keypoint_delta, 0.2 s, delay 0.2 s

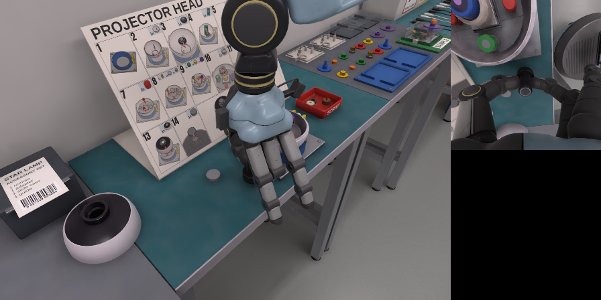R 35 404 406, 0 100 0, 50 0 -87, 17, tips 0 -23 157, 30 115 165, 0 18 159, -30 110 169. Camera 439, -3 66 75, 100 4 0

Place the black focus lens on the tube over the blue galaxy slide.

R517426528508499489491499513t500504498i500487509m500494497r500493504
